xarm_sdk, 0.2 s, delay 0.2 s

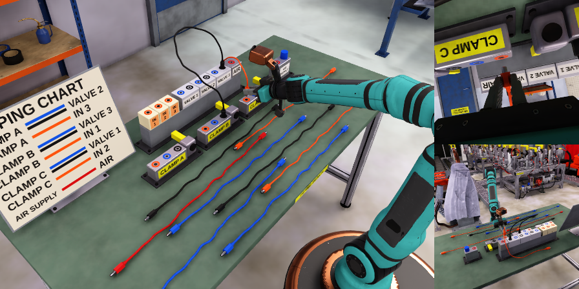R 696 -91 104, 90 7 -43, -7 100 0, 17. Base. Camera -70 816 908, 53 -51 -67, -70 -72 0
arm.set_servo_cartesian([695.7, -91.0, 103.7, -179.9, 64.8, -175.7])
arm.set_gripper_position(128)
base.move(0.0, 0.0, 0.0)

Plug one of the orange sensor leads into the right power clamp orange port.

arm.set_servo_cartesian([695.3, -91.9, 83.6, -179.9, 64.9, -175.7])
arm.set_gripper_position(4)
base.move(0.1, -0.1, 0.0)
